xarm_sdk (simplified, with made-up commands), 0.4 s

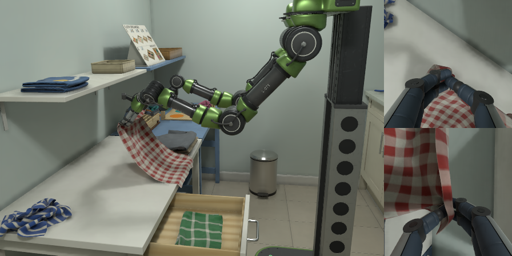R 823 -107 1068, 89 32 -33, 31 11 94, 0, tips 0 -2 145, 12 3 147, -12 4 147. L 826 124 1069, 65 -1 -76, 35 -88 31, 0, tips 0 3 145, 12 -3 147, -12 -4 147. Base. Camera 210 1484 1451, 21 -94 -28, -98 -21 -3
right.set_servo_cartesian([823.3, -106.5, 1067.8, 109.3, 0.0, 109.6])
right.set_gripper_position(0)
right.move_thumb(0.0, -2.3, 144.9)
right.move_index(11.5, 3.5, 146.9)
right.move_middle(-11.5, 3.8, 147.1)
left.set_servo_cartesian([825.6, 123.7, 1068.6, 157.8, -35.0, 34.6])
left.set_gripper_position(0)
left.move_thumb(0.0, 3.4, 145.0)
left.move_index(11.5, -3.2, 146.6)
left.move_middle(-11.5, -4.3, 146.9)
base.move(0.0, 0.0, 0.0)

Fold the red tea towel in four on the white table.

right.set_servo_cartesian([837.8, -106.9, 1034.5, 111.3, 0.2, 109.6])
right.move_thumb(0.0, 22.7, 128.7)
right.move_index(11.5, -15.9, 135.8)
right.move_middle(-11.5, -17.8, 135.4)
left.set_servo_cartesian([840.6, 123.3, 1034.9, 159.5, -33.5, 33.7])
left.move_thumb(0.0, -22.0, 128.5)
left.move_index(11.5, 16.9, 135.2)
left.move_middle(-11.5, 16.2, 135.5)
